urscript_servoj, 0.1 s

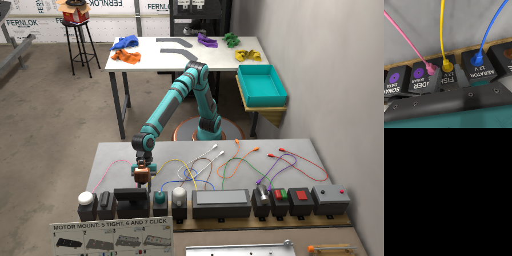R joints 22 21 82 23 47 -41, 936 -278 73, 58 8 -81, -13 99 0, 32. Camera 1807 1 1209, -76 -6 -65, -9 100 1
servoj([0.3765, 0.3638, 1.4350, 0.3977, 0.8177, -0.7074])
rq_move(180)

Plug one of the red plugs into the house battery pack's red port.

servoj([0.3670, 0.3255, 1.4109, 0.3501, 0.8610, -0.6220])
